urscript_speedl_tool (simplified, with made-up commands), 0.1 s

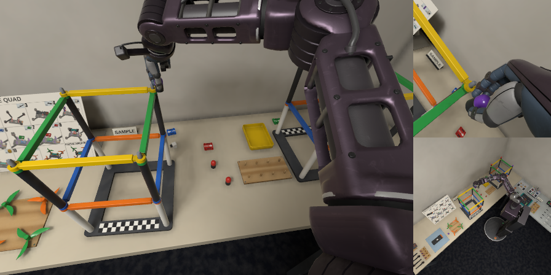R -131 298 473, 0 100 0, -39 0 92, 14, tips 13 25 104, 21 49 105, 5 53 106, -8 36 47, -18 35 43. Base. Head -23 47. Camera 1481, 0 73 68, 100 0 0

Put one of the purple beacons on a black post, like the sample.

speedl(in_tool([0.033, 0.104, -0.045, 0.00, 0.00, 0.00]), a=5)
rq_move(255)
set_thumb([0.006, 0.020, -0.011])
set_index([-0.009, -0.010, -0.002])
set_middle([-0.003, -0.016, -0.009])
set_ring([0.000, 0.000, 0.000])
set_little([0.000, 0.000, 0.000])
set_base([0.000, 0.000, 0.00])
set_head([0.00, 0.00])
